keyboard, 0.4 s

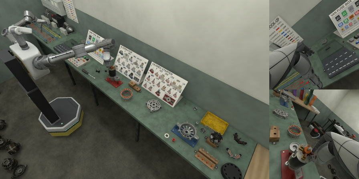R -249 1032 1212, 0 100 -9, 4 -9 -99, 4, tips 16 36 135, 17 66 136, 7 46 79, -11 43 71. L -1087 949 1797, 0 100 0, -67 0 -74, 104, tips 9 10 133, 25 -112 135, 6 -113 135, -11 -113 131. Base. Camera 1254, 1 76 66, 100 -2 0

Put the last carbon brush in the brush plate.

R> a1 r62 w2 q3 middle 0 1 1
